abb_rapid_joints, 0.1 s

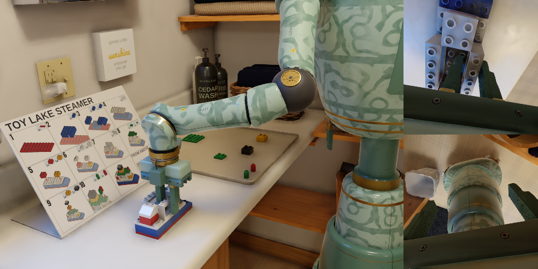R joints -1 2 -43 96 38 -114 80, 250 -35 15, 0 0 -100, 0 -100 0, 110. L joints -45 9 70 87 75 -95 -78, -114 589 50, 0 0 -100, -58 -82 0, 24. Torso joints 527. Base. Camera -943 589 522, 94 -10 -34, -12 -99 -5
T_ROB_R: MoveAbsJ [-0.9,1.7,-42.6,95.9,37.5,-114.2,80.3], vmax, fine, tool0;
T_ROB_R: g_MoveTo 110.0;
T_ROB_L: MoveAbsJ [-44.8,8.8,69.6,87.5,75.0,-94.9,-78.2], vmax, fine, tool0;
T_ROB_L: g_MoveTo 24.4;
Set_torso [527.3];
Set_base [0.0,0.0,0.0];

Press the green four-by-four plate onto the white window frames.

T_ROB_L: MoveAbsJ [-46.1,8.8,70.0,89.6,76.7,-96.6,-76.4], vmax, fine, tool0;
T_ROB_L: g_MoveTo 29.4;
Set_base [-0.1,0.1,0.0];
